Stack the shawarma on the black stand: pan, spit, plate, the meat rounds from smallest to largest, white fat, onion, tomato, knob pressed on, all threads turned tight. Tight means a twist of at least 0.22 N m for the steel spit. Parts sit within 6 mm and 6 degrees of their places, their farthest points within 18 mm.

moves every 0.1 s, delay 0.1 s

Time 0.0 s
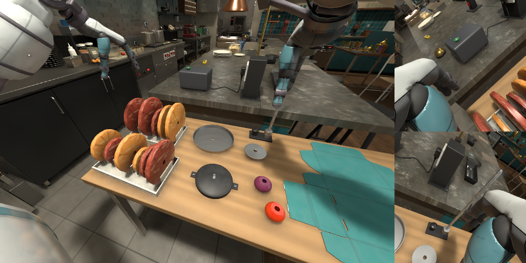C539 R560539343500600500552500585119t521486652i530630654m506630655e633507246 L424540397499600499448499414119t521513652i530370654m506370654e350553309 E531538

hold
R500498500e501506502 L500498500
R500492500e500512507 L500492500e499492499
R500485499e498513510 L500485499e499485498
R499478499e497507509 L500479499e498477497
R499474499e495502509 L499474499e497471496
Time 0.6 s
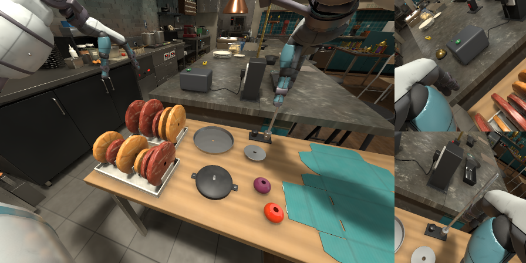C539 R560539344500600500552500585119t521486652i530630654m506630655e633515249 L425540398499600500448499414119t521513652i530370654m506370654e350554309 E531538

R500471500e494499509 L499470500e496464495
R500472500500500499500e494496507 L500471500501500500500e496465495
R500475500e494493506 L500474500e496469495
R500476500e495492505 L500475500e497470496
R500478501e495491503 L500477501500500499500e497473497
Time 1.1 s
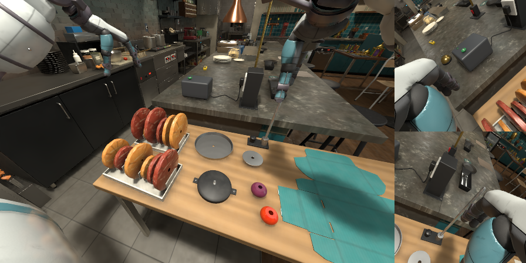C539 R562536346500600500552499586119t521486652i530630654m506630655e632526256 L426538401499600500448500414119t521513652i530370654m506370654e349549310 E531538

R500481500e496492503 L500481500e498477497
R500482500500500500500e496492503 L500482500e498477496
R500479501e495491503 L500479500e497473496
R500478500e494491504 L500478500e497471496
R500480500e494493504 L500480500e497472496
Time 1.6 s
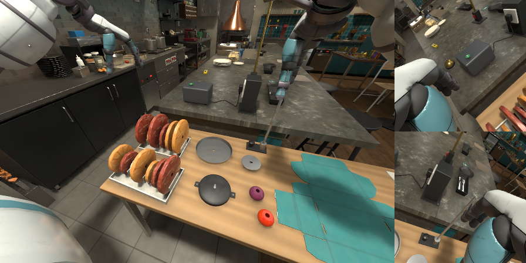C539 R563536349500600500552500585119t521486652i530630654m506630655e630532261 L428537403500600500448500415119t521513652i530370654m506370654e349543310 E531538

R500481500e494495504 L500481500e497472496
R500484501e493499505 L500483501e497473495
R500490501e492503505 L501488501500500500500e498480497
Re493508504 L501496501e500491500
Le501499502
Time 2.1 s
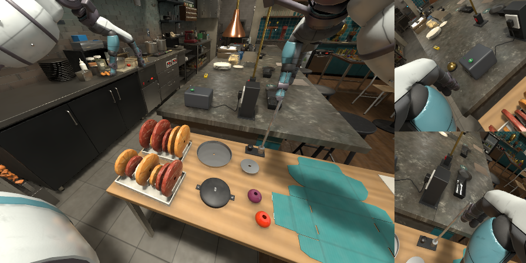C539 R565539351500600501552500585119t521486652i530630654m506630655e629541265 L429540405500600500448500415119t521513652i530370654m506370654e349541310 E531538

hold
R500499501500500500500 L500499500500500500500
R500498500
hold
L500500500
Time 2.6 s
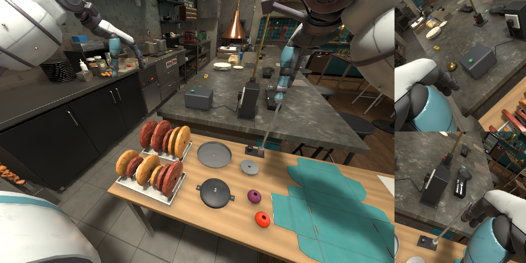C539 R565540352500600500552500585119t521486652i530630654m506630655e628544266 L429541406500600500448499415119t521513652i530370654m506370654e349542310 E531538

Le501499501
L501500501e500498501
L502499500e500495500
L503498500e499492498
Re499503502 Le499492499
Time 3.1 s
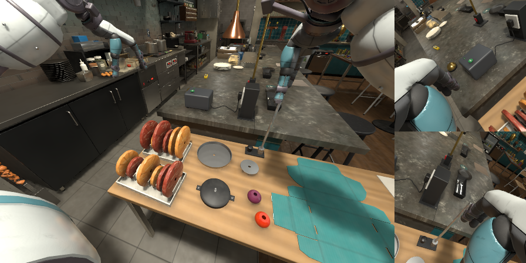C539 R565541352500600500552500585119t521486652i530630654m506630655e628544266 L430542406499600499448499415119t521513652i530370654m506370654e349540310 E531538

hold
L500500500500501500500e498493497
L499500501e497490496
L498500500500500500500e497492496
L498499500e496495496
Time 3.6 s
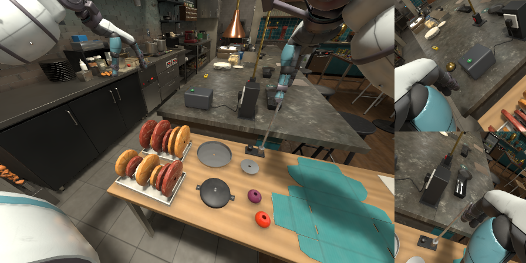C539 R565539351500600500552500586119t521486652i530630654m506630655e628544266 L430541406499600499447499415119t521513652i530370654m506370654e348536308 E531538

Le498496497
L499501500e498497497
Le499499498
hold
hold
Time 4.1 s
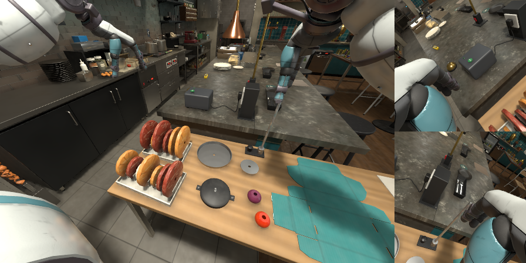C539 R565540351500600500552500585119t521486652i530630654m506630655e628544266 L429541406499600499448499415119t521513652i530370654m506370654e347534307 E531538

hold
hold
B500499501
B500495506
B500490512
B499484519
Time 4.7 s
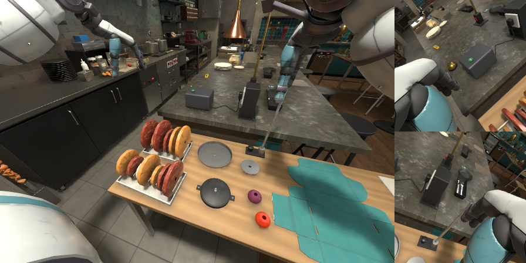C539 R565540351500600500552500585119t521486652i530630654m506630655e628544265 L429542406499600499448499415119t521513652i530370654m506370654e348534307 E531538

B499479525
B499475531
B500471536
B500468540
B499465544
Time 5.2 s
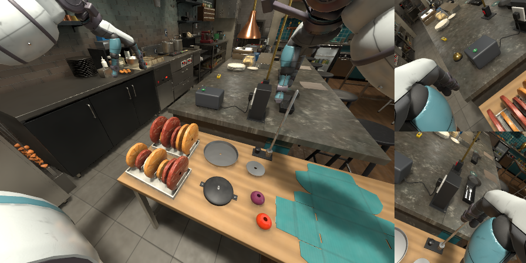C539 R565540351500600500552500585119t521486652i530630654m506630655e628544265 L429541406500600500448499415119t521513652i530370654m506370654e348534310 E531538

B499463546
B500462547
B500462547
L501500501500499500500 B500462547
B499464545
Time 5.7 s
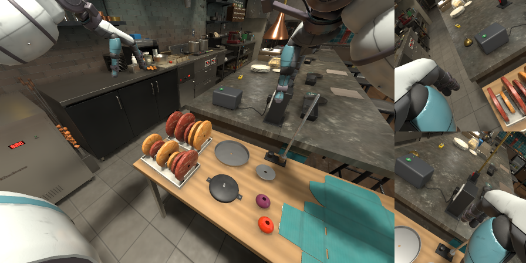C539 R565540351500600500552500585119t521486652i530630654m506630655e628544266 L430541406500600500448500415119t521513652i530370654m506370654e347534307 E531538

B499466542
B499469539
B500472535
B500476530
B500480524
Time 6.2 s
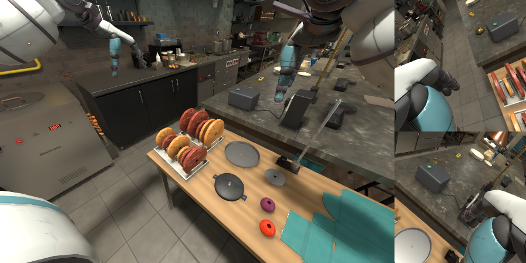C539 R565540352500600500552500585119t521486652i530630654m506630655e627544266 L430541406500600500448500414119t521513652i530370654m506370654e348534309 E531538

B499485518
L499501500 B499491511
hold
hold
hold
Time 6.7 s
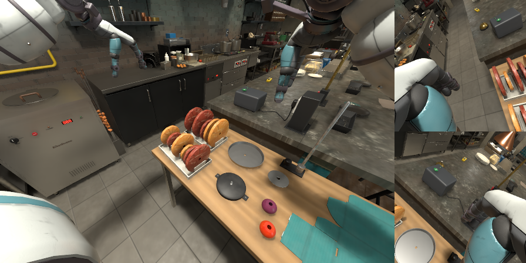C539 R565540351500600500552500585119t521486652i530630654m506630655e628544266 L430541406500600500448500414119t521513652i530370654m506370654e347534307 E531538

R500501501
hold
hold
hold
hold
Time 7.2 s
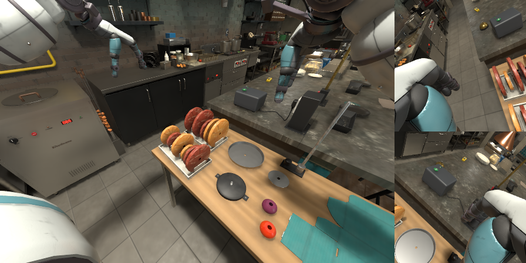C539 R565540351500600500552500585119t521486652i530630654m506630655e628544266 L429541406500600500448499414119t521513652i530370654m506370654e347534307 E531538

hold
hold
hold
hold
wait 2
L500500500e500505502 E497500
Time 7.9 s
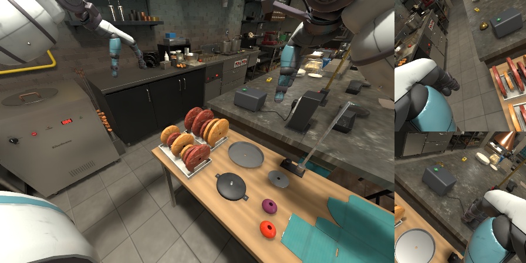C539 R565540351500600500552500585119t521486652i530630654m506630655e628544266 L430541406500600500448499414119t521513652i530370654m506370654e347534307 E531538

Le501504502 E478503
E449506
E420509
E408511
E420509
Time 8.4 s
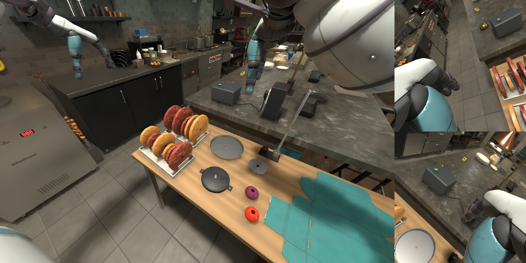C540 R538540362500600500533500594119t521486652i530630654m506630655e617544292 L394541387500600500467499405119t521513652i530370654m506370654e334535274 E519540

E449506
hold
hold
hold
hold
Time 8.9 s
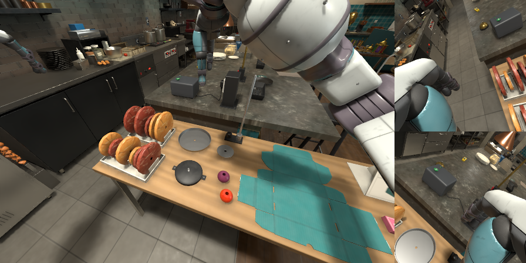C542 R506539367500600500511500599119t521486652i530630654m506630655e600543317 L360540359500600499490499401119t521513652i530370654m506370654e328534235 E506541

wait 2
R500512503500497500500t500502501i500498501m500498500e512496495 L512505503500499500500t500498501i500502501m500502500
R500526505500495500500t500505501i500494501m500494500e522490490 L526512507500497500500t500495501i500506501m500506500
R502537508500493500500t500508501i500492501m500491500e528485486 L539519512500496500500t500492501i500508501m500509500
R503541510500492501500t500510501i500491500m500490500e527493486 L547521515500496501500t500490501i500509500m500510500e511546543
R503544510500493501500t500511500i500491500m500490500e521511489 L551524515499497501500t500490500i500509500m500510500
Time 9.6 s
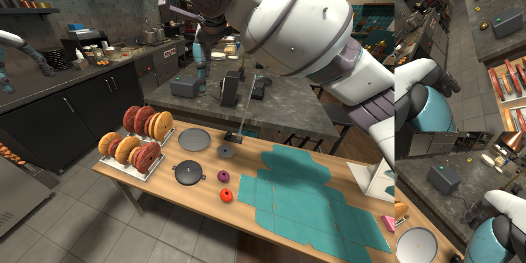C541 R506548369501600500504500600111t522492653i530623655m506624654e607540314 L369544361500600500493500400111t522508653i530377655m506376654e329542242 E506541

R501546510500494501500t500511500i500490500m500489500e512524493 L551525515499497501500t500489500i500510500m500511500
R500545510500494501500t500510500i500490500m500489500e509526494 L550524515500497501500t500489500i500510500m500511500
R500544509500495501500t500510500i500490500m500489500 L550524514500497501500t500489500i500510500m500511500
R500544508500495501500t500511500i500490500m500489500 L550525513t500489500i500510500m500511500
R499544508500496501500t500510500i500489500m500489500e502533495 L550524514500498501500t500490500i500511500m500511500
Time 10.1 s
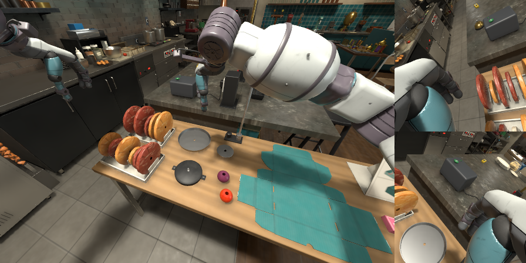C542 R507573375500600500492500600074t522510653i530605655m506605654e614552309 L398558369498600500500500400074t522489653i530395655m506395654e340564267 E506541

R499545508500496500500t500509500i500489500m500489500 L549526514500498501500t500491500i500511500m500511500
R498545508500497500500t500509500i500489500m500490500 L549527515499498501500t500491500i500511500m500510500
R498544507500497500500t500509500i500489500m500490500 L548527514499499501500t500491500i500511500m500510500
R498545506500497501500t500509500i500494500m500495500 L548528514500499501500t500491500i500506500m500505500
R498544505501497501500t500509500i500494500m500495500e502522493 L547528514500499502500t500491500i500506500m500505500
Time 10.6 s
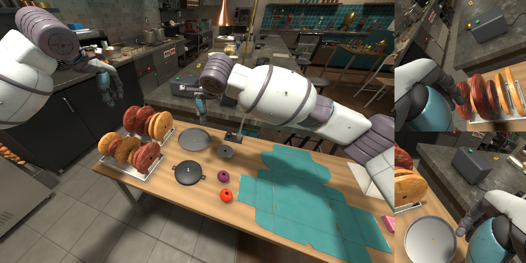C542 R506594378500600499486501599045t522524653i530589655m506590655e614564307 L421570376497600499503499400045t522476653i530411655m506410655e351573282 E506541

R497544505501497500500t500503500m500496500e501520494 L547529515t500497500m500504500
R497544504501497500500t500504500e499520494 L546530515500499501500i500501500m500501500
R497546503500497500500t500507498i500495498m500497499e499522493 L545533515t500494498i500505498m500503499
R498544504500497501500t500501500i500500499m500499500e499521493 L543533516501499501500t500498500i500501500m500501500
R498545503500497501500t500499500i500501500e499521493 L542534517501499501500t500497500i500503500m500501500
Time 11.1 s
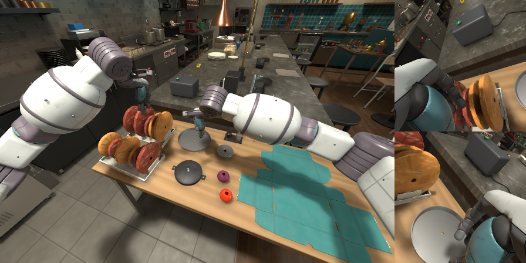C542 R504620381500600499480501598027t522535653i530581654m506583654e613577303 L447587385495600498505498400029t522467653i530419654m506416654e371586299 E506541

R499544503501496500500e499520493 L541535519501499501500t500492498i500505499m500502499
R499543502501496500500e499519493 L539536520t500501500i500499500m499500500
R499537501501496500500e499516493 L536537522500499500500m500500501
R499527500500497500500 L534538523500498500500m500499501
R500514500500498500500 L531538526501498499500
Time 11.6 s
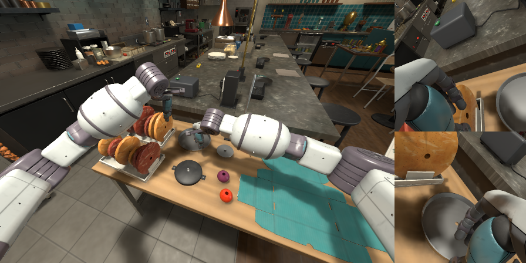C542 R504641382501600500473500596030t521532653i530583654m506583654e612586300 L467606395494600498507498400028t522466653i530418654m506417655e388594307 E506541

R500505500 L529540528501498499500i500499500
R500500500 L525539531502497499500e528512509
L524539533502497498500
L521538536502497498500
L519537538501496497500
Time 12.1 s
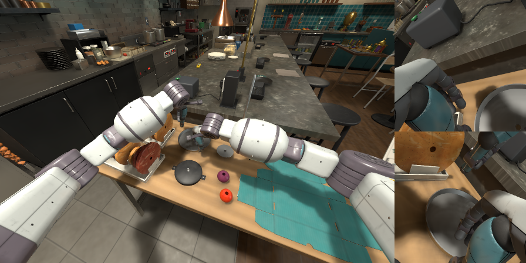C542 R504643382501600500472500596030t521532653i530583654m506583654e612587300 L480624409495600498512499401030t522467653i530417654m506417655e401600312 E506541

L517535539502494497500
L515533538502492497500
L511526529502491498500e528501508
L506517518502492499500
L501508508502495500500
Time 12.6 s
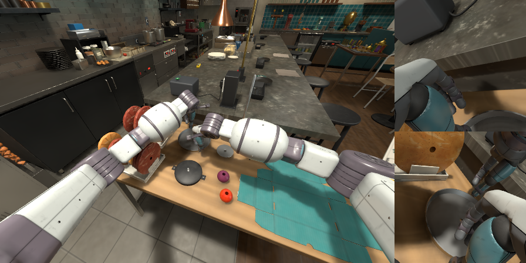C542 R504643382501600500472500596030t521532653i530583654m506583654e612586300 L490641428500600498523498403030t522467653i530417654m506417655e419602317 E506541

hold
hold
hold
hold
Le494490504
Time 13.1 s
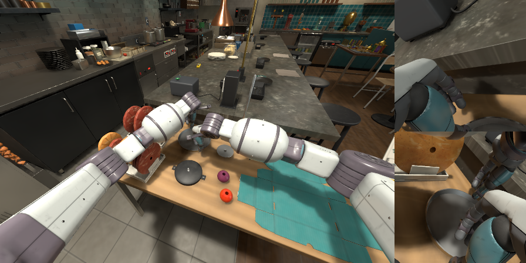C542 R504643382500600500472500596030t521532653i530583654m506583654e612586300 L490643430500600500527500404030t522467653i530417654m506417655e422603317 E506541

L500499501e488480508
Le485474510
Le486475510
Le488474509
L500499500e489474509
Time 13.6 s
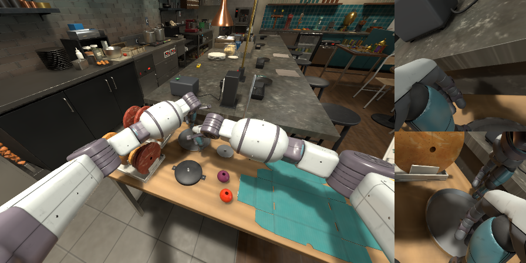C542 R504643382501600500472500596030t521532653i530583654m506583654e612587300 L490643430499600500527501404030t522467653i530417654m506417655e417594321 E506541

Le491474508
hold
hold
hold
hold
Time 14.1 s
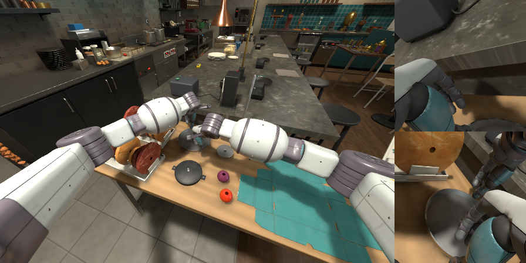C542 R504643382500600500472500596030t521532653i530583654m506583654e612587300 L490643430499600500527500404030t522467653i530417654m506417655e413585324 E506541

hold
R500507499 L499506498
R501513499 L498513496e497504498
R501515499 L498516496e497505497
R501511500 L499512498e499504498
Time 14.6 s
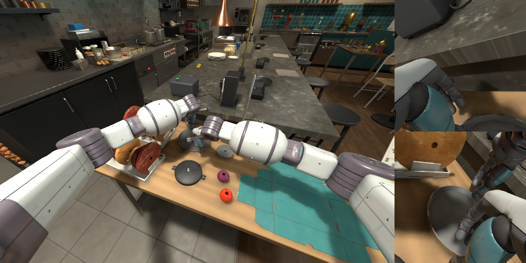C542 R504647382501600500472500596030t521532653i530583654m506583654e612588299 L490647429500600500527500404030t522467653i530417654m506417655e413585324 E506541

R500510500 L500510500e501504498
R500510500 L500510500e501504498
R500506500 L500506500
hold
hold
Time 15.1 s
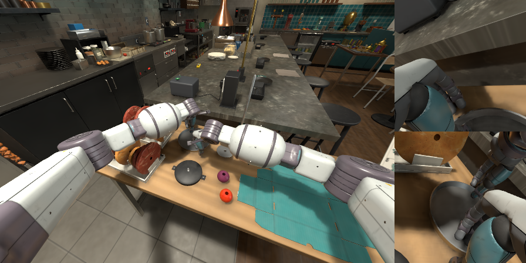C542 R504651382500600500472500596030t521532653i530583654m506583654e612590299 L489651429500600500527500404030t522467653i530417654m506417655e413587323 E506541

R500501500t500501500i500499500m500498500 Lt500499500i500501500m500502500
Rt500505500i500496500m500495500 Lt500495500i500505500m500505500
Rm500495500 Lm500505500
Rt500504500i500496500m500495500 Lt500496500i500505500m500506500
Rt500504500i500496500m500495500 Lt500496500i500505500m500506500
Rt500504500i500495500m500495500 Li500505500m500506500
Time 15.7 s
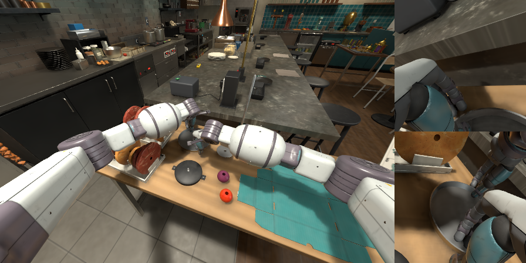C542 R504651382500600500472500596019t522538653i530579655m506576655e612590299 L490651429500600500527500404017t522462653i530423655m506424655e413587323 E506541

Rt500504500i500495500m500495500 Lt500496500i500505500m500506500
Rt500504500i500495500m500495500 Lt500496500i500505500m500506500
Rt500504500i500495500m500495500 Lt500496500i500505500m500506500
Rt500504500i500495500m500495500 Lt499496500i500505500m500506500
Rt499504500i500494500m500499500 Lt499496500i500505500
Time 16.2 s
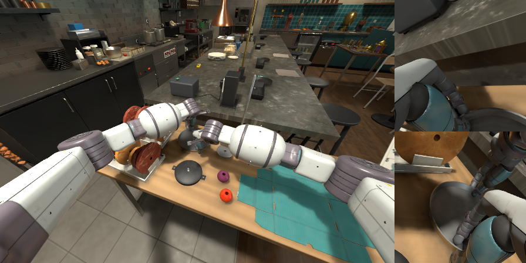C542 R504651382500600500472500596007t522544653i530572655m506569655e612590299 L490651429500600500527500404004t522456653i530430655m506433655e413587323 E506541

Rt499500500i500494500 Lt500496500i500505500m500500499
Rt500501500m500499500 Lt500499500i500501500m500502499
Rt501509497i500495497m500495498 Lt501492497i500506497m500505498
Rt502518494i500491495m500493497 Lt502483494i500511495m501508497
Rt503524491i500489494m500491496 Lt503477491i499514493m501509495
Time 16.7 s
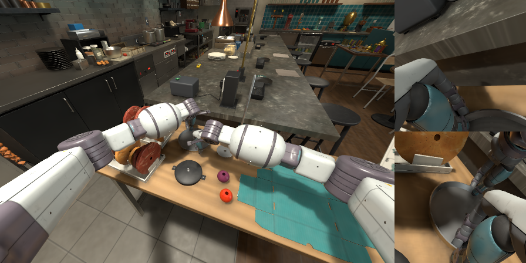C542 R504651382500600500472500596000t522545653i530564653m506567655e612590299 L490651429500600500527500404000t521454653i530434654m506435655e413587323 E506541

R500500500 Lm501508496
Ri499491496 Li499514494m500509496
Rm501492496 Lt502479492
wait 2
R500488500 L500488500
R500476499 L500475498
R499467494e506484504 L499466493
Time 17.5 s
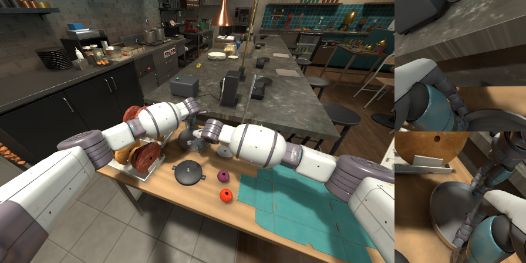C542 R504647381500600500472500596000t522547653i529563653m506567654e612589298 L490646428500600500527500404000t521452653i529435654m505436655e412586323 E506541

R498468485e508485502 L498469485
R497476473e510492498 L496477473
R496486463e511499493 L496487462e473499490
R495495456e510504491 L495496456e472502487
R495497455e509504491 L495497456e473503486
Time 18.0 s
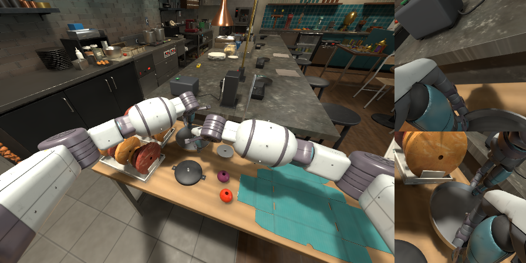C542 R503637369500600500472500596000t522547653i529563653m506567654e616585298 L488637416500600501527501404000t521452653i529435654m505436655e404584321 E506541

R495500454e507506492 L495501454e475505486
R494500455e506507492 L495501455e477505486
R494500456t502522492i500492497m501491496e504507493 L495500455e478504486
R495500455e503507493 L495500455e479504486
R495501454e502508494 L495501454e480504486
